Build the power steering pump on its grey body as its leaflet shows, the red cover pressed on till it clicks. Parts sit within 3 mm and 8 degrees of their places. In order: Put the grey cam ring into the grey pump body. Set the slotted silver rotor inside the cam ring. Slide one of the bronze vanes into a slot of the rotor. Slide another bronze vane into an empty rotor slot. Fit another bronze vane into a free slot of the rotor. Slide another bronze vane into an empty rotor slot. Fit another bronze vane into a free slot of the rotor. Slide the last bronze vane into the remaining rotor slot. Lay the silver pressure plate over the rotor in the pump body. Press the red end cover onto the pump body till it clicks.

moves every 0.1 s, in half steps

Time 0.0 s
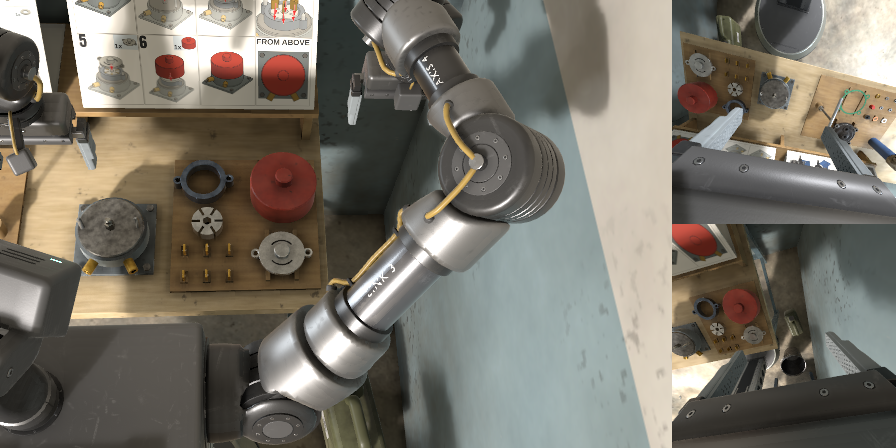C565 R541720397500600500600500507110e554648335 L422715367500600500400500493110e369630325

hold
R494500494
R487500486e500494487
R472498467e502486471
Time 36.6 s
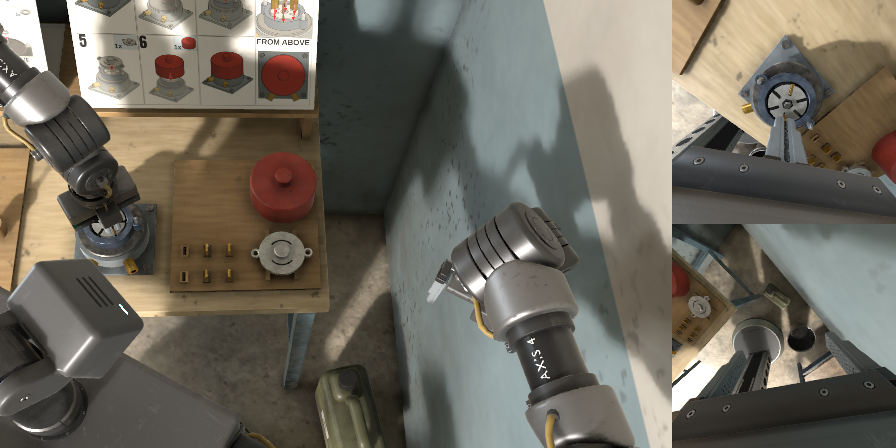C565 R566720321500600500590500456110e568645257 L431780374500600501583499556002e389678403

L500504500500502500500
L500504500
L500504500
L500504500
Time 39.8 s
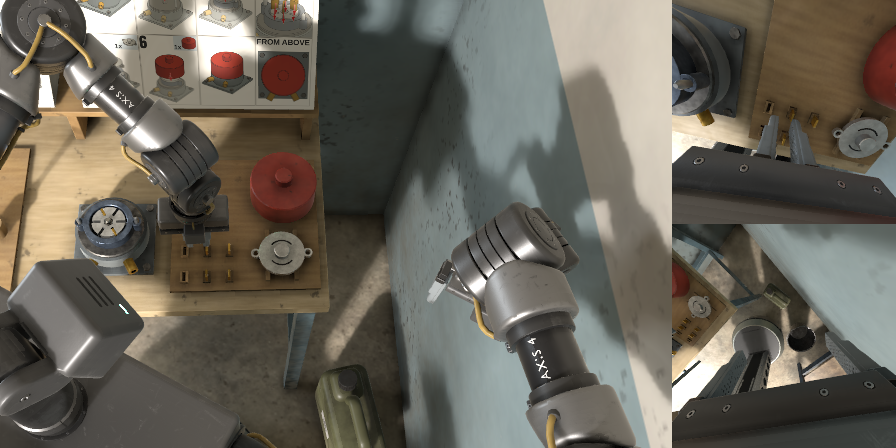C565 R567720321500600500590500456110e568645257 L468792374500600499599500510016e423688400

L518512500
hold
hold
hold
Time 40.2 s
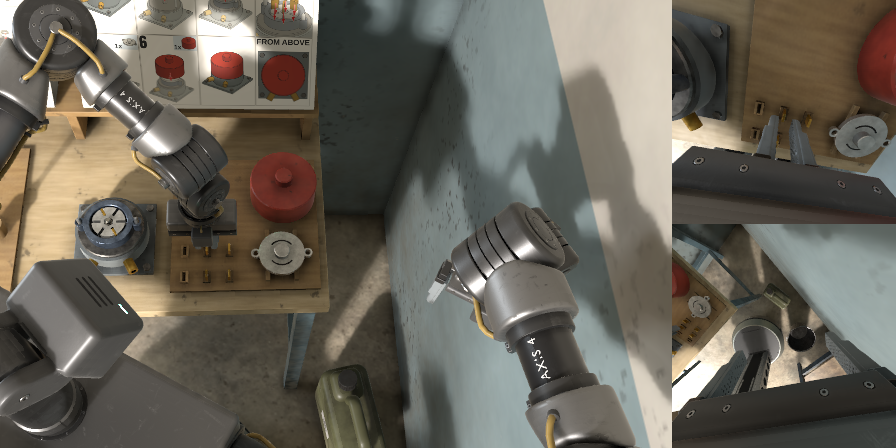C565 R566720321500600500590500456110e568645257 L470793374500600500600500507016e425690399

L499504502
L499510502
L499518502
L498524499
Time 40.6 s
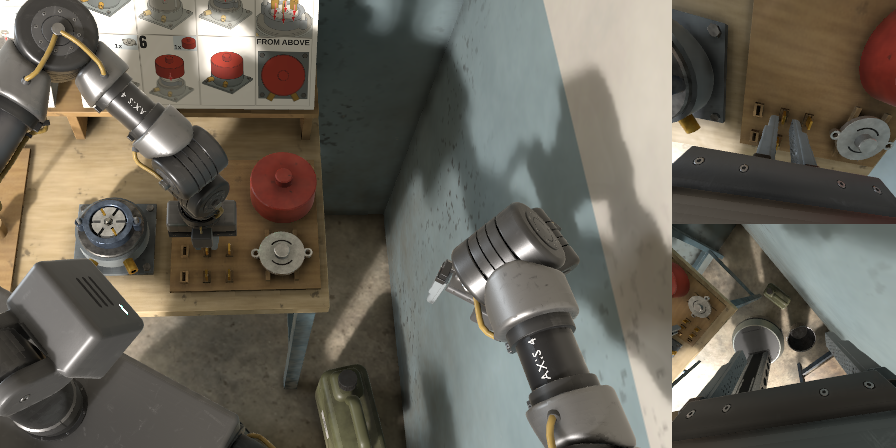C565 R567720321500600500590500456110e568645257 L470795374500600500600500507016e425692400

L498520499
L500512500
hold
L500502500
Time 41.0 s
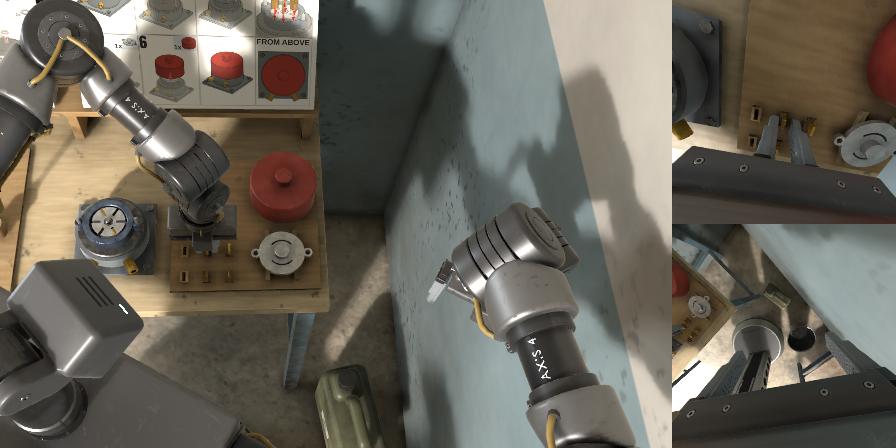C565 R567720321500600500590500456110e568645257 L470798374500600500600500507016e426694400

L500500500501500498483
hold
L497500501500500500500
hold
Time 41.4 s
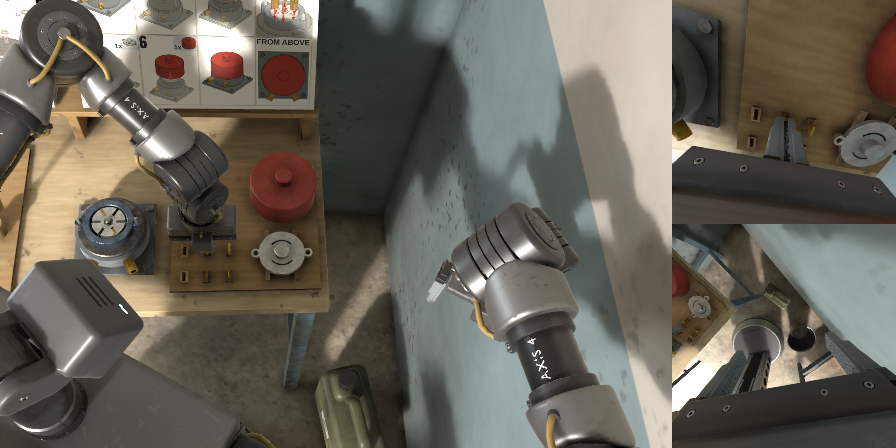C565 R567720321500600500590500456110e568645257 L470798374501600500600499507003e426694400

L500500500
L500494500
L500486500e501480494
L496474500500502500500e494472494
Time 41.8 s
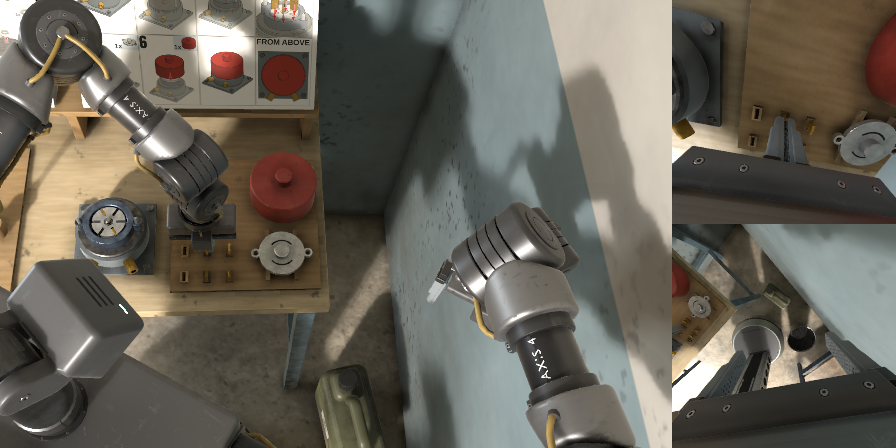C565 R567720321500600500590500456110e568645257 L470797374501600500600499507002e426693400

L490464502500504500500
L474452506500510500500
L455444512500516500500
L435442515500524500500
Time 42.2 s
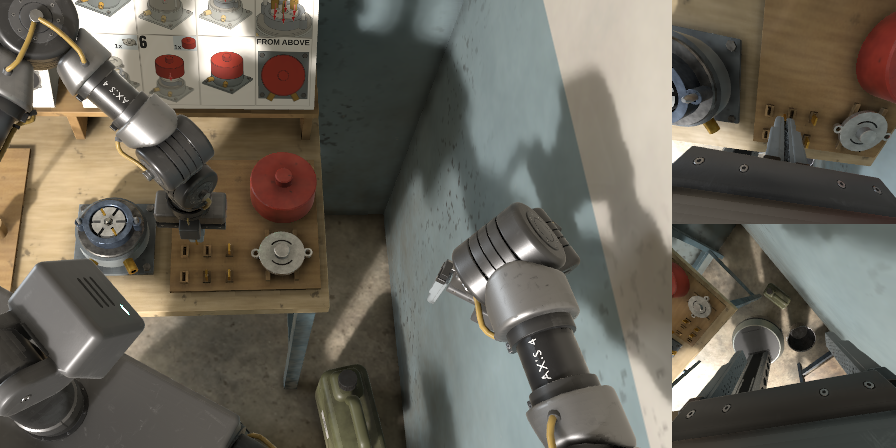C565 R567720321500600500590500456110e568645257 L464787376501600500600499500002e418684400

L420444518500532500500
L409450522499536502500e400454505
L405460524499534502500e395464501
L408476524499534502500e399482503
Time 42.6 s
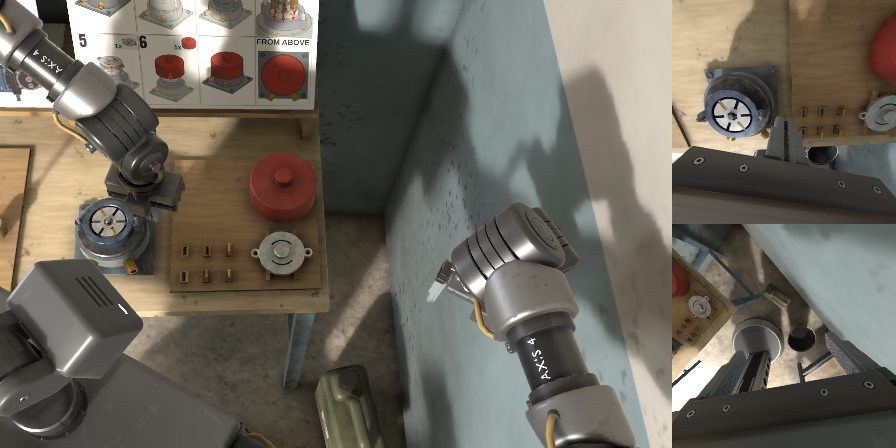C565 R566720321500600500590500456110e568645257 L446777380501600500597499476002e397675401

L414494520500532500500e408500503
L434510517500524500500
L456520510499518502500
L477520506
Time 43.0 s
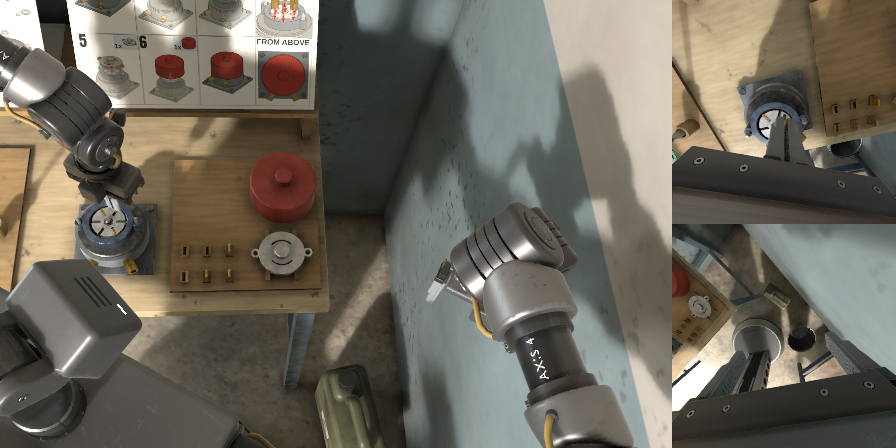C565 R566720321500600500590500456110e568645257 L431778383501600499591499458002e382677402

L492514502502504501500
hold
hold
hold
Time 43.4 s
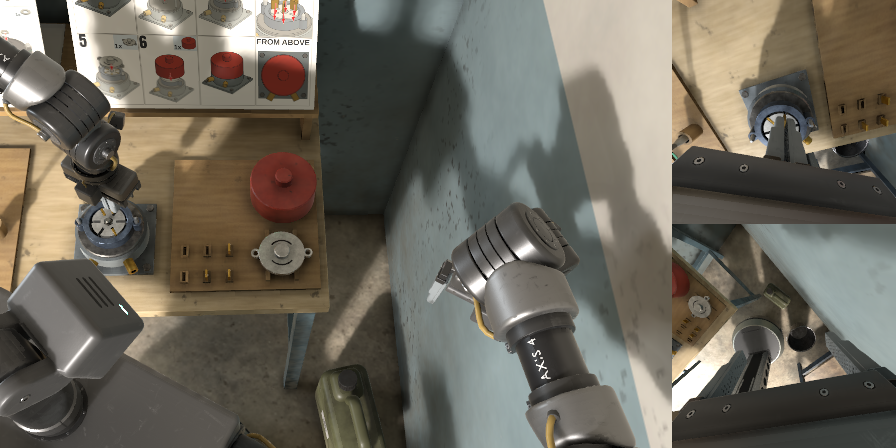C565 R567720321500600500590500456110e568645257 L430780384500600500590500456002e382678403

hold
L503504499500494500500
L503506499500488500500
L502506501500490500500
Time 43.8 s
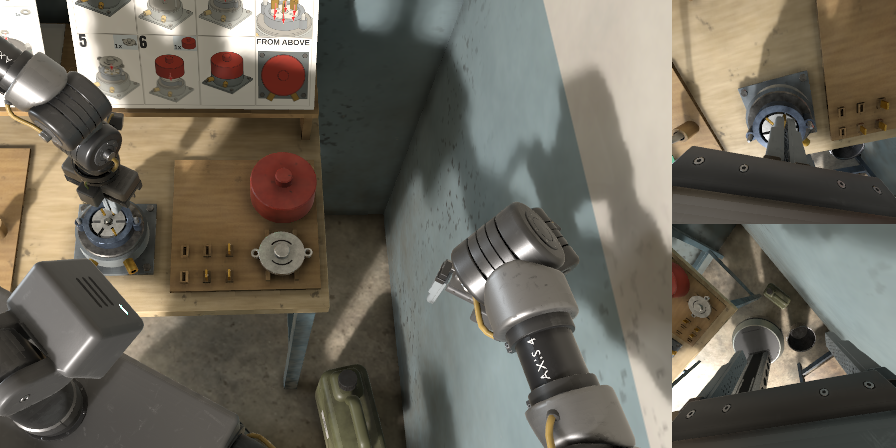C565 R567720321500600500590500456110e568645257 L431781384500600500592500461002e382679403

L500504500
L500504500
L500504500
L500506500
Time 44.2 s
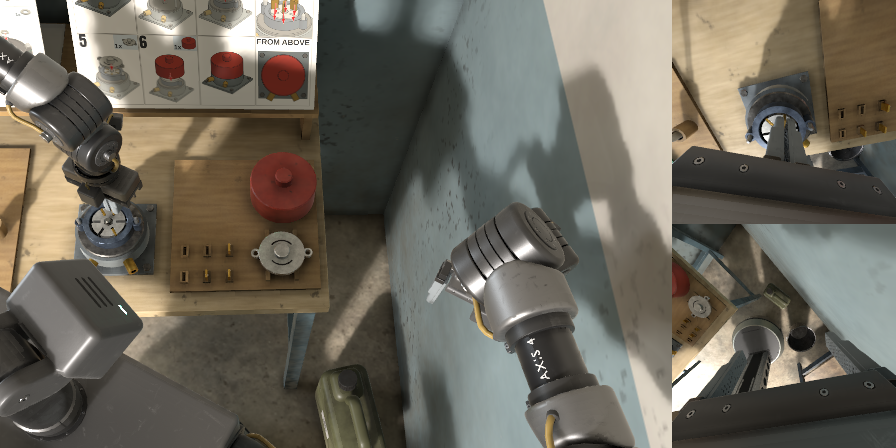C565 R566720321500600500590500456110e568645257 L431781384500600500592500462002e382679404

hold
L500512500
L500512500
L501512498
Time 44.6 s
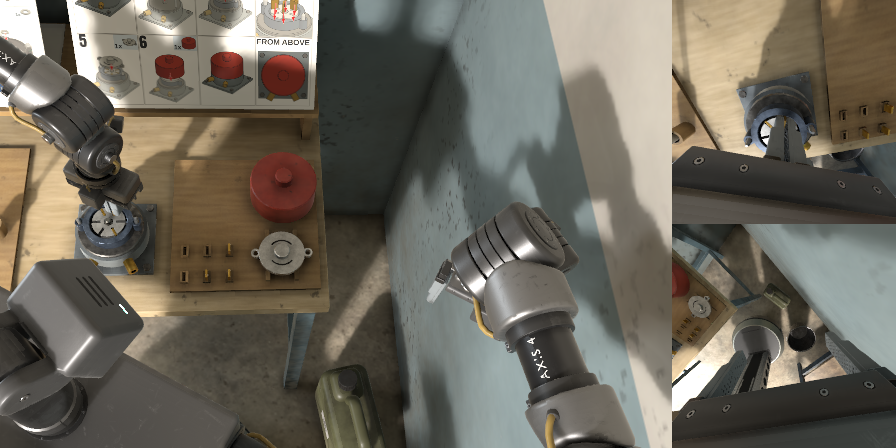C565 R566720321500600500590500456110e568645257 L431783384500600500592500462002e383681404

L501510498
L501508498
L502506501498498499511
hold
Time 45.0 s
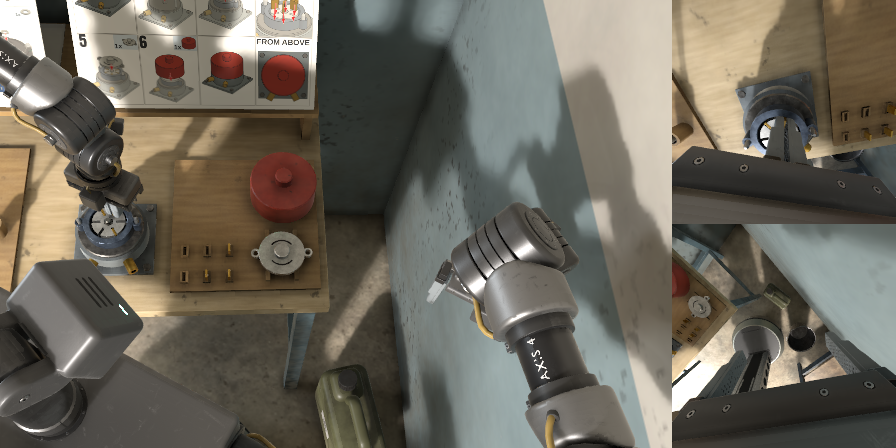C565 R566720321500600500590500456110e568645257 L431784384500600500592500462002e383682405

hold
hold
hold
hold
L498494499
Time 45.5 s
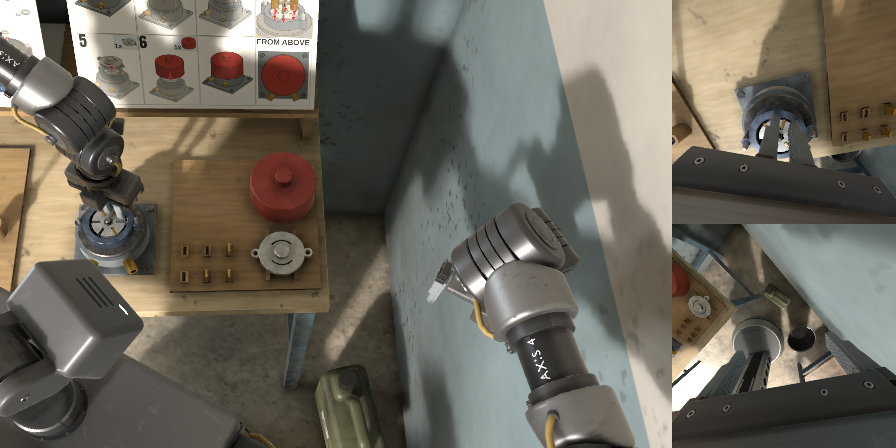C565 R567720321500600500590500456110e568645257 L431785384500600499593499462013e383683405

L502488496
L514478491502496501500
L529474484502492501503
L552478471500484500500e561472487
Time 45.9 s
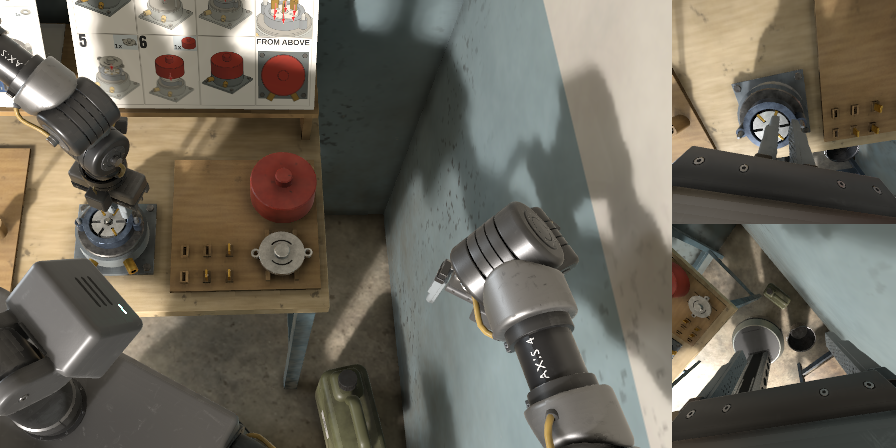C565 R566720321500600500590500456110e568645257 L435780381500600500594500467016e386679404

L571488461500478500500e586478487
L584506454500474500500e607496487
L590524450500472500500e617514485
L588538450500470500500e618530483
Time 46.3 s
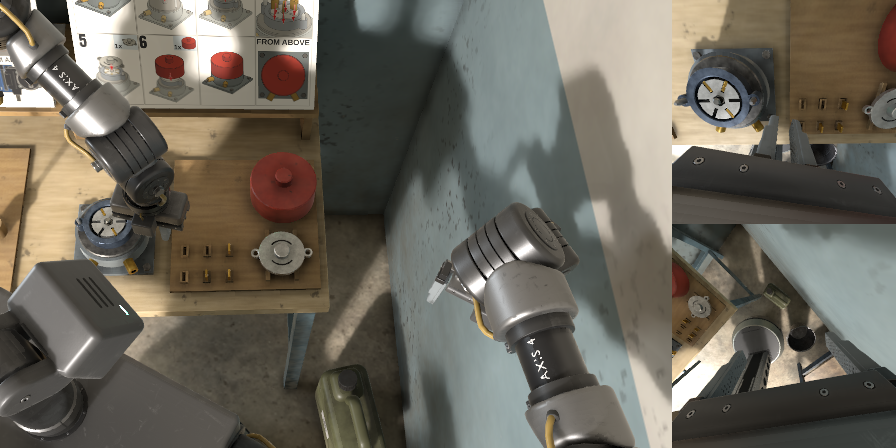C565 R567720321500600500590500456110e568645257 L453783371500600500599500486016e408678401

L585546450500470500500e612540481
L575546456501474498500e598542478
L564540464501478498500
L544528473500484500500
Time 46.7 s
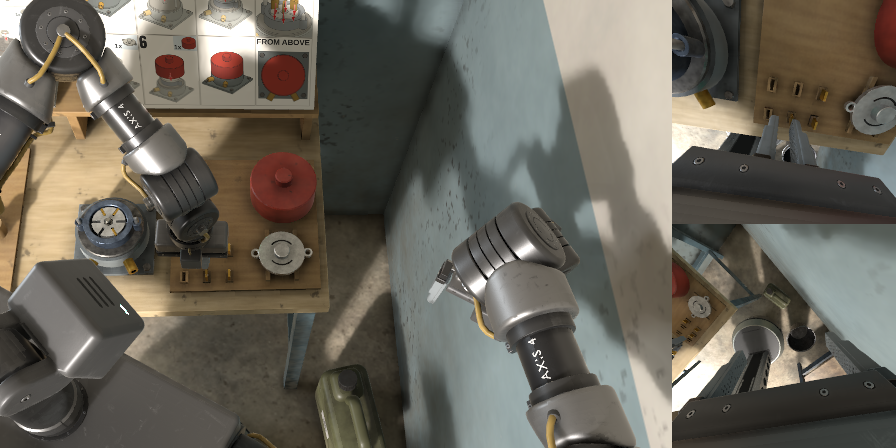C565 R567720321500600500590500456110e568645257 L468792363500600500600500504016e429686396

L526516485500490500500
L513508493
hold
hold
hold
